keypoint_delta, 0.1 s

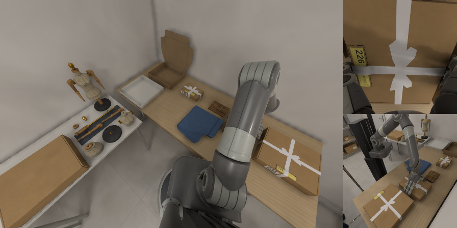R 562 799 416, 1 100 -1, 77 -1 -64, 152, tips 0 -120 156, 30 119 160, 0 119 160, -30 119 160. Base. Camera 836, 0 83 55, 100 0 0

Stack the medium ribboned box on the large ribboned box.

R500500500t500501501i500496502m500498500r500496502 B500500500
